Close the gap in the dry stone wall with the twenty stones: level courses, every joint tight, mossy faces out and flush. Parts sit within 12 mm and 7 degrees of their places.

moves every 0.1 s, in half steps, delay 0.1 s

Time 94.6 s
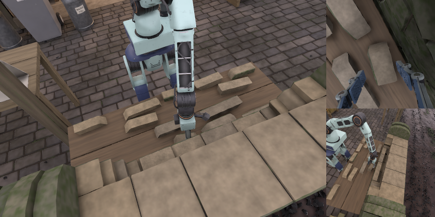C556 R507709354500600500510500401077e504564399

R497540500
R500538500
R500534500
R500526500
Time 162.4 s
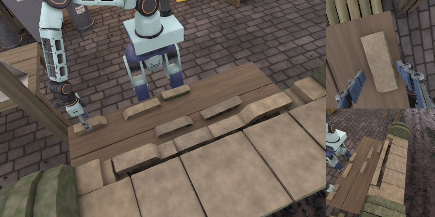C556 R376715385500600500462500593077e397571428

R499536502
R497528500
R500516500
hold
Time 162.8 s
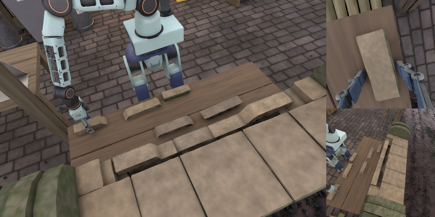C556 R376723385500600500462500593077e396577426

hold
R502500501500500500467
hold
R500500500
hold
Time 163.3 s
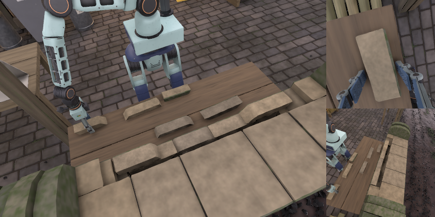C556 R376723385500600500462500593071e396577426

hold
hold
hold
hold
R502476494
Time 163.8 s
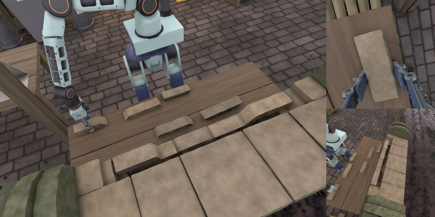C556 R376723386500600501462499593059e396577426

R502448494
R500418497
R505402497
R524404486
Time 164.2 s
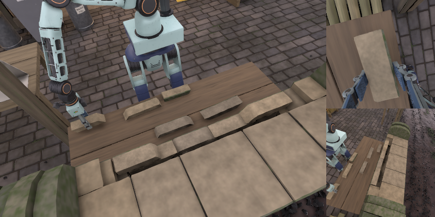C556 R376711385500600500463500593059e398570428

R548414475
R571430465
R582440458
R588446457
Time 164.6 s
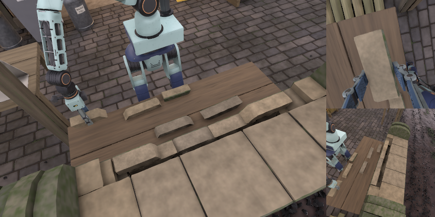C556 R388695379500600500463500593059e406556429

R588446457
R589444456498500499500
R588446457
R588446457
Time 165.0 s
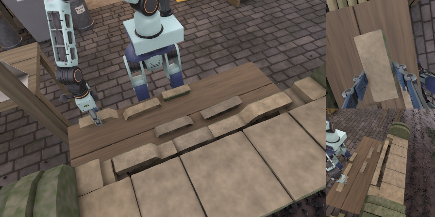C556 R407684370500600500463500593059e417547425

R589446458500502500500
R588446457
R586446459
R588446457
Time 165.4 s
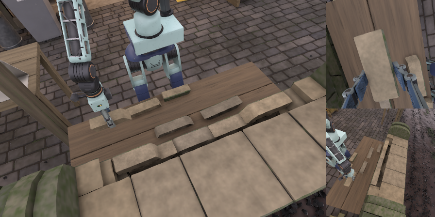C556 R426674361499600500464499593059e429541422

R590444457498500499500
R586446459
R586444459498502499500
R586446459
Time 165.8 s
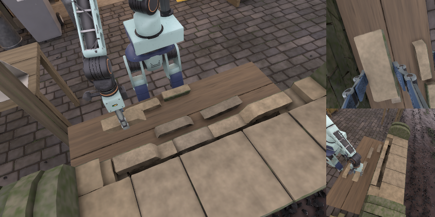C556 R445663352500600500464500593059e439537420

R588446457
R586448459
R586450459
R585454458
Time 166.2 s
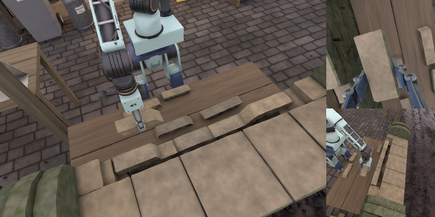C556 R464652343500600500465500594059e448536417

R583460456
R580468454501502498500
R577474454
R576480453498500499500
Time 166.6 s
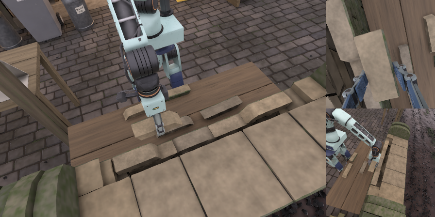C556 R482645333500600501466499594059e456540410

R570486456
R558490462
R544492471
R522494485
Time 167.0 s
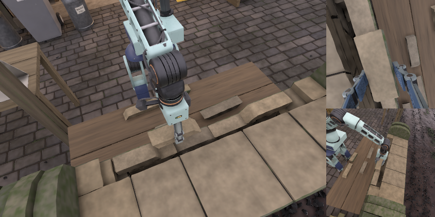C556 R496644324500600501465499594059e465547402

hold
hold
hold
R502492501
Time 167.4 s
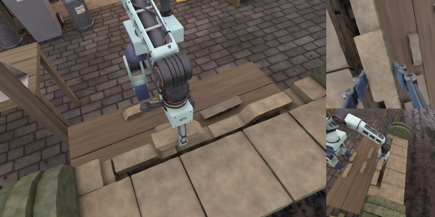C556 R498644322500600500465500594059e466549401

hold
R499500502
R497516500
R494530501
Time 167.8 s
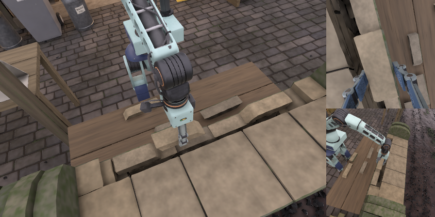C556 R498645322500600500465500594059e466549401

R496538499
R496536499
R497528500
R497522500
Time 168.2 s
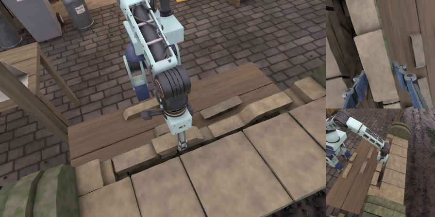C556 R497654322500600500465500594059e466552398

R497518500
R497512500
R499502502
R499504502498500499512
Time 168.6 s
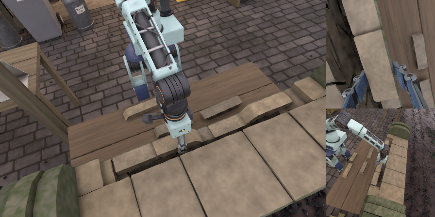C556 R497658322500600500465500594059e466554397

R497502500
hold
hold
hold
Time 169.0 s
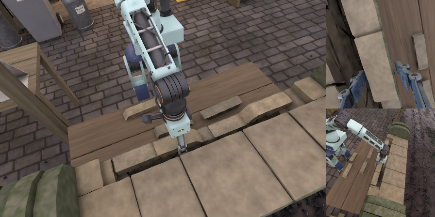C556 R496659322500600500465501594071e466554397

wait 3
R500500503
hold
R500500500
hold
hold
R500476500
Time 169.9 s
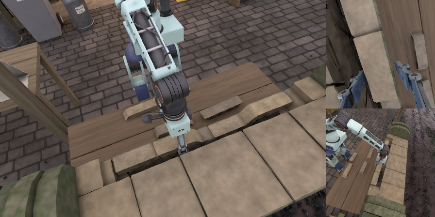C556 R496659322500600500465500594071e466553397

R500452503
R503434515
R507436533502500501500
R514458562
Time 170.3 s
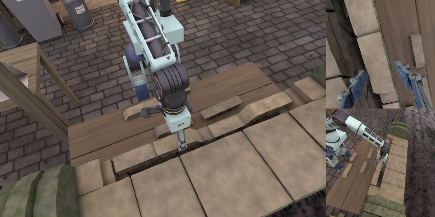C556 R497650324500600500465501594071e465549400

R524488588500500500506e493444553
R533508600
R535520597
R544534586503498500500
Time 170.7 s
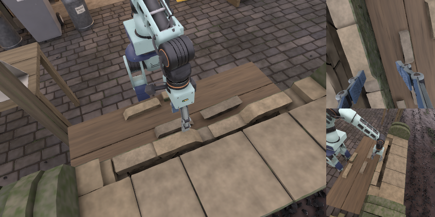C556 R501646341500600499466501594077e465537412

R553548581
R557560566
R561568559
R561570551
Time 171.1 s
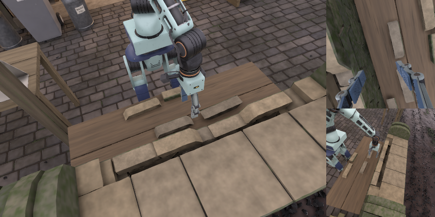C556 R512655358500600499465500594077e470534416

R561572551501498498500
R561572551
R564572551500498500500
R563570550500498500500
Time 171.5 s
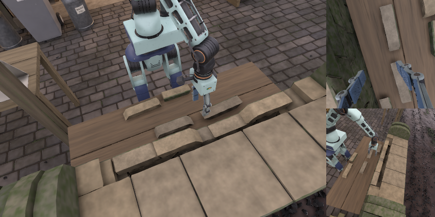C556 R525671370500600500464500593077e479538411

R563572553
R561572551
R563572550500498500500
R563572550
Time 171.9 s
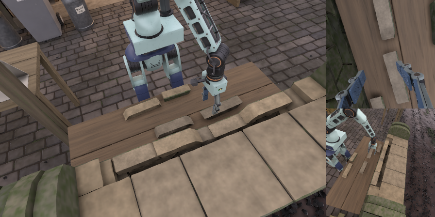C556 R538687380500600500463500593077e494546408

R561570551
R560570550500498497500
R555564546
R544552538
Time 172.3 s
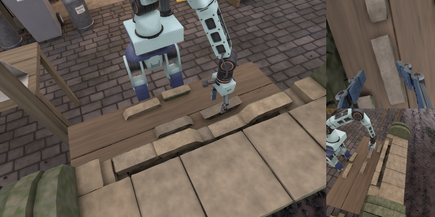C556 R551702391500600500462500592077e511556407

R533538526
R517518514
R506506505
hold
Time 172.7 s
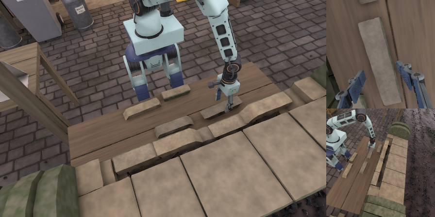C556 R558711397500600500462500592078e520563409

hold
R499514502
R499530502
R499540502
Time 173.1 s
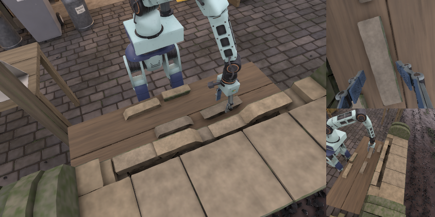C556 R558712398500600500462500592077e520563409

R500540500
R500536500
R500528500
R500516500
